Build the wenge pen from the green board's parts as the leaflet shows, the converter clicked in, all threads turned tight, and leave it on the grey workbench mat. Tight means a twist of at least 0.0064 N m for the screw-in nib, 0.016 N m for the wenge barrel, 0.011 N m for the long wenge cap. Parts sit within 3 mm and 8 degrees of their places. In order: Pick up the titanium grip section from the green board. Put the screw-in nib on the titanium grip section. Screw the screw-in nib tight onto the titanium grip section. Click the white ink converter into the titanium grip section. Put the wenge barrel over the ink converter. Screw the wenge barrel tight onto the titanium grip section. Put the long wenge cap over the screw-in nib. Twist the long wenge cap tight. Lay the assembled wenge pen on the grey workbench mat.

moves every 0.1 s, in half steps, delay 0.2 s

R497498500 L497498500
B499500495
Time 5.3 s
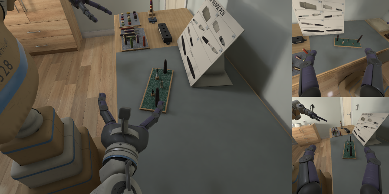C547 R486580324503516599598517494126t500426646i500574647e433581235 L448572442581551472479481404126t500575646i500426647e351551495

B495502482
B490504465
B486506449
B483507438
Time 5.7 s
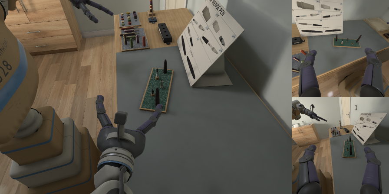C547 R483580318508516598598517489126t500426646i500574647e425581232 L451572438579552468474481405126t500575646i500426647e356550496

B481508431
B481508431
B483507437
B485505447
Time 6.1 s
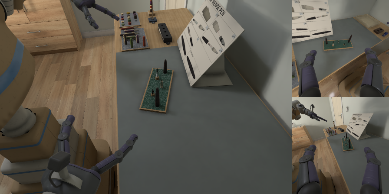C547 R466580299527516595594517471126t500426646i500574647e393581225 L457572422572551454457481412126t500575646i500426647e375550497

B490504463
B495502481
hold
hold
